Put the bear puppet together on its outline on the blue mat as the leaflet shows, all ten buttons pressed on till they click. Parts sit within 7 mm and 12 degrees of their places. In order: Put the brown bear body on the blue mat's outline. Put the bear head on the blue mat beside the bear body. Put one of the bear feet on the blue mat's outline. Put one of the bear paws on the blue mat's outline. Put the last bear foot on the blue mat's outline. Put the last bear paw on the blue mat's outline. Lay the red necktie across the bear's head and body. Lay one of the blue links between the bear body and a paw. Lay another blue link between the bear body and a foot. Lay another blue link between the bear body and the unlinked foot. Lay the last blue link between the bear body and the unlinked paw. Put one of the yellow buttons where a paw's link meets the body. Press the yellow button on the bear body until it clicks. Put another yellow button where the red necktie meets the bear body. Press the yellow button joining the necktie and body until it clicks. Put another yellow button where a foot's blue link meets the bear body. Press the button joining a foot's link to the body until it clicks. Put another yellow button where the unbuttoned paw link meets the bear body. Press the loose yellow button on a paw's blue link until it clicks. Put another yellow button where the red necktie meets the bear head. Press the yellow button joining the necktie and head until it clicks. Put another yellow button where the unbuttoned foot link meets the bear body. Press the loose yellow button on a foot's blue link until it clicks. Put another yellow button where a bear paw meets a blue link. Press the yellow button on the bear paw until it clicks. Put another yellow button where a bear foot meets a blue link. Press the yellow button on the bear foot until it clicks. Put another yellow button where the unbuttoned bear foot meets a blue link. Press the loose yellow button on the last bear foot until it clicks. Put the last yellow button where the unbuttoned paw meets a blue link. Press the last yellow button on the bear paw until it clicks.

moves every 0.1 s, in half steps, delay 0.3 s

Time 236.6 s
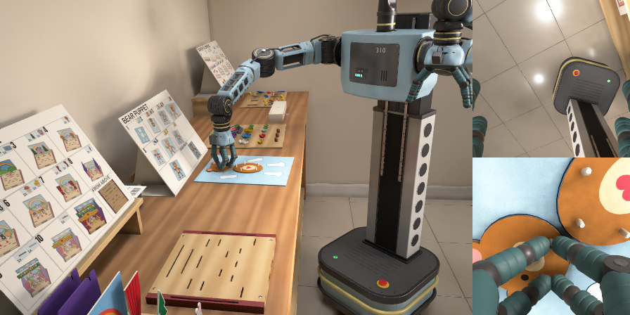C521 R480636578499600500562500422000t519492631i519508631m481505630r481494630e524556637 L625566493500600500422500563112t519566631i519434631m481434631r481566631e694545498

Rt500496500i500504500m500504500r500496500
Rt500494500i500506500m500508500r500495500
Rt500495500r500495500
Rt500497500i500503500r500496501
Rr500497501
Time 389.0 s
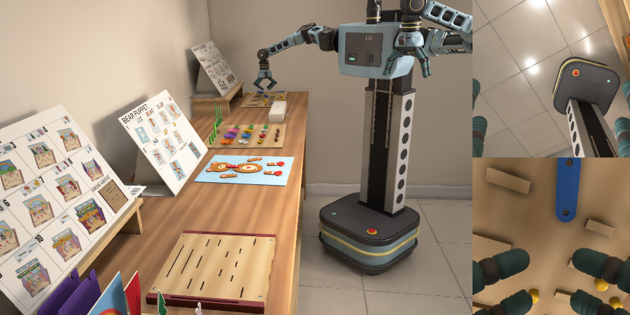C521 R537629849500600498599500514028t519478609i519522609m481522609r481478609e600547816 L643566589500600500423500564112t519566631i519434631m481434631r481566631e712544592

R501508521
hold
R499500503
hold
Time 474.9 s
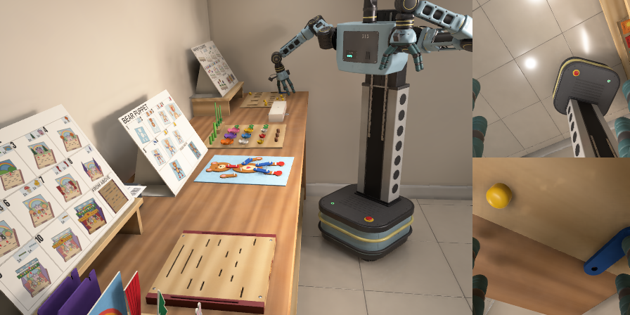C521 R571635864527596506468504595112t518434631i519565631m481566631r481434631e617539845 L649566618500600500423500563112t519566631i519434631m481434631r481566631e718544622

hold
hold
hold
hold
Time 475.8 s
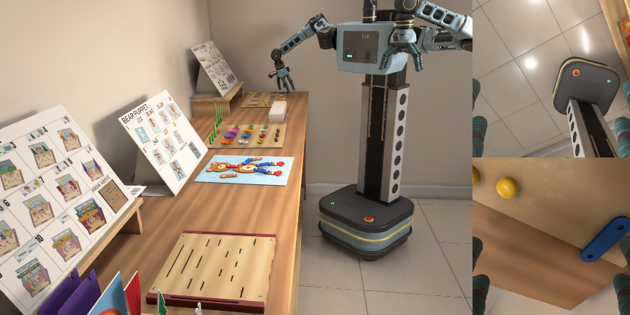C521 R571630864527596505468504595105t519440632i519561632m481561631r481439632e619536844 L649566618500600500423500563112t519566631i519434631m481434631r481566631e718544622

R496498519499522510500t500511495i500489494m500488494r500511497
R495498522499524513500t500513487i500487487m500487487r500511490
R495498522499524513500t500516483i500483483m500483483r500514485e517514501
R495500522500524514500t500514485i500486485m500486485r500515483
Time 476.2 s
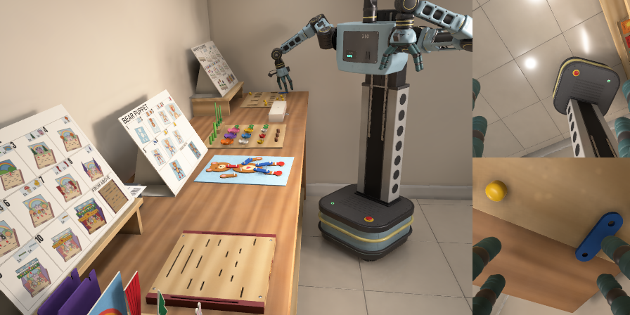C521 R570630866523597503475503597077t519453631i519547631m481547631r481452631e620537844 L649566618500600500423500563112t519566631i519434631m481434631r481566631e718544622

R495502522501526513500t500510490i500489489m500489489r500512487
R495504522501526513500t500509494i500492493m500491493r500509490
R495506522501526513500t500507497i500492496m500492496r500509494
R495510522501524513500t500502499i500498498m500498498r500507497
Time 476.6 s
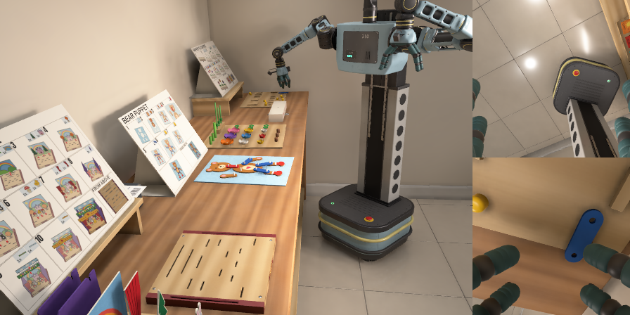C521 R569630870516599499488503599042t519472613i519529615m481530615r481468617e622539844 L649566618500600500423500563112t519566631i519434631m481434631r481566631e718544622

R495512522504524514500t500502500i500497499m500497499r500503499
R496514519504524514500t500501499i500498499m500498499r500501499
R496516519503524512500t500504498i500495498m500495498r500503498e496496500
R496516517504520509500t500501500i500499500m500499500r500501500
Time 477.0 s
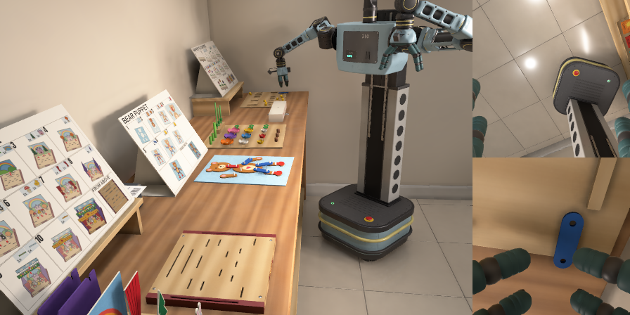C521 R568631873509600498502502600028t519478609i519523610m481523609r481478609e624541844 L649566618500600500423500563112t519566631i519434631m481434631r481566631e718544622

R497518514503514508500
R498514508503510505500r500500501
R499512506502506503500t500499500
R501506502501504502500
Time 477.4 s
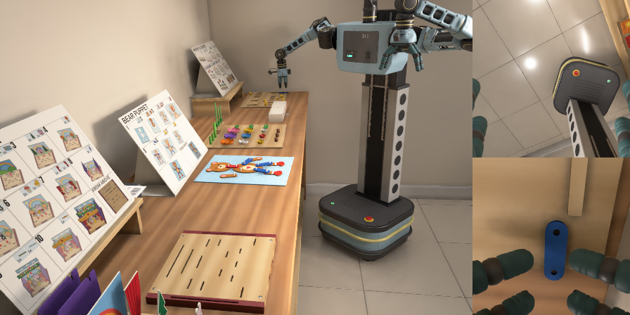C521 R567634877502600499515501599023t519480609i519520609m481520609r481479608e624541844 L649566618500600500423500563112t519566631i519434631m481434631r481566631e718544622

R501502502
hold
R500500500
hold
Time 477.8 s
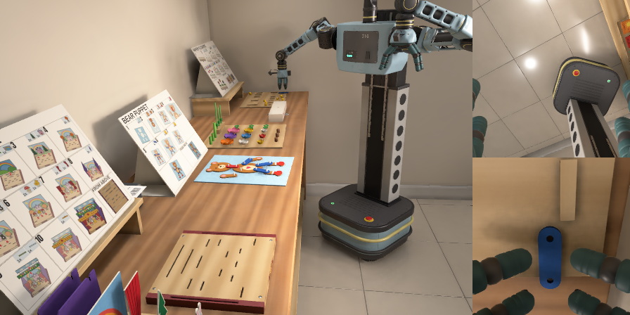C521 R567636878501600500518500598025t519479609i519521609m481521609r481479609e623542845 L649566618500600500423500563112t519566631i519434631m481434631r481566631e718544622

hold
R502512499501500502500
R501526497
R501534497
R499532498
R500526500
R500518500
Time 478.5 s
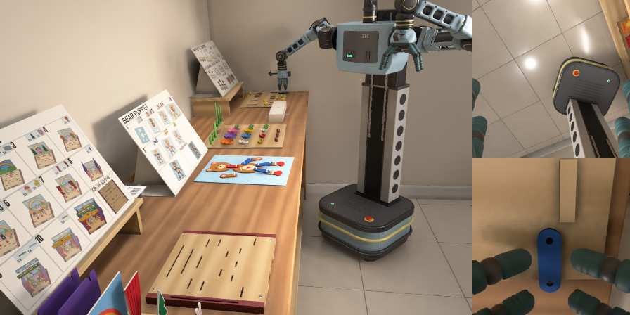C521 R567637878500600500519500598025t519479609i519521609m481521609r481479609e623542845 L649566618500600500423500563112t519566631i519434631m481434631r481566631e718544622

R502510499
hold
hold
hold
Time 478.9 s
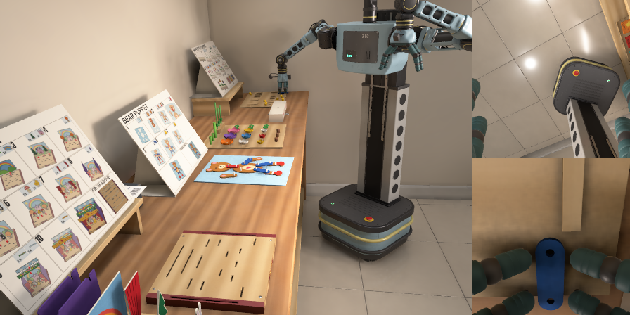C521 R567642877500600500519500598025t519479609i519521609m481521609r481479609e622545845 L649566618500600500423500563112t519566631i519434631m481434631r481566631e718544622

Rt500505500i500495500m500495500r500505500
hold
R500500500t500505500i500495500m500495500r500505500
R500500500t500505500i500495500m500495500r500505500
Rt500505500i500495500m500495500r500505500
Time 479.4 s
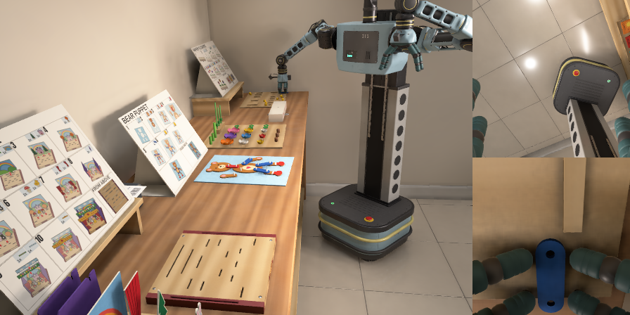C521 R567643877500600500519500598022t519481609i519519609m481519609r481481609e621545845 L649566618500600500423500563112t519566631i519434631m481434631r481566631e718544622

Rt500500501i500499500m500499500r500501500
Rt500501499i500498498m500498498r500502498
Rt500501498i500496497m500496497r500503497
hold
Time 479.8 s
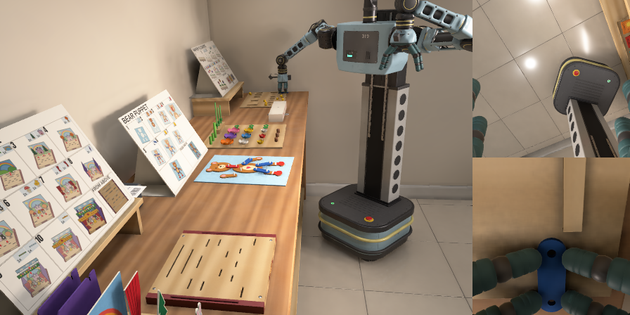C521 R567642877500600500519500598012t519486609i519515610m481515610r481485609e621545845 L649566618500600500423500563112t519566631i519434631m481434631r481566631e718544622

Rt500503498i500496498m500496498r500504498
Rt500502499
hold
R500498500
R500494500
R500486500
R500476500
R502470499
R502470499
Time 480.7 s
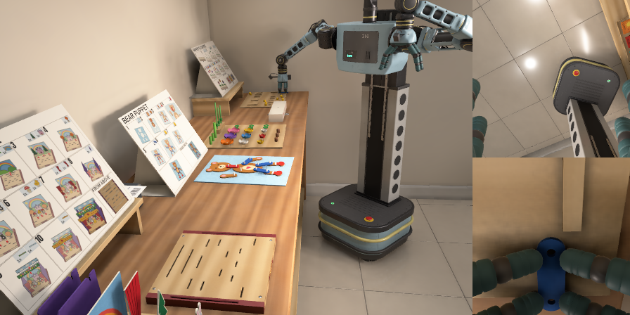C521 R567642877500600500519500598011t519487608i519514608m481513608r481487608e622544845 L649566618500600500423500563112t519566631i519434631m481434631r481566631e718544622

R502478499
hold
hold
hold
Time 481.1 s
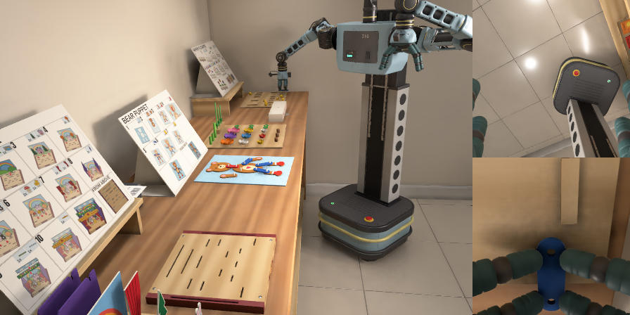C521 R567638877500600500519500598011t519487608i519514608m481513608r481487608e623542845 L649566618500600500423500563112t519566631i519434631m481434631r481566631e718544622

hold
R495494489
R488486474
R480470451500498500500e507478496
R470458427500494500500e506470494
